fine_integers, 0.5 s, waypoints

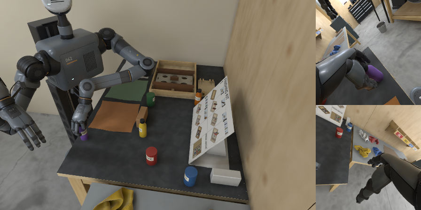R 337 -401 1067, 0 0 -100, 100 0 0, 96, tips 17 -13 122, 29 106 123, 6 107 125, -18 107 121. L 291 -184 899, 0 -1 -100, -42 91 0, 62, tips 17 -8 124, 27 -86 125, 6 -86 125, -13 -40 67. Base. Camera 1054 -528 1679, -47 61 -64, 78 62 1
33679,-40127,106661,22176,22225,12,9600,1683,-1268,12194,2906,10595,12350,560,10699,12462,-1797,10678,12109,29074,-18402,89868,6788,-30619,88,6158,1684,-788,12377,2712,-8584,12458,560,-8608,12456,-1306,-3975,6661,0,0,0

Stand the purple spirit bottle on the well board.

33692,-40129,106659,22174,22223,11,9600,1682,-1267,12195,2905,10593,12350,560,10697,12462,-1797,10676,12109,29083,-18416,89698,6784,-30612,102,4014,1686,-1920,12377,2607,-7381,12460,560,-7399,12457,-1314,-3965,6660,-17,0,1
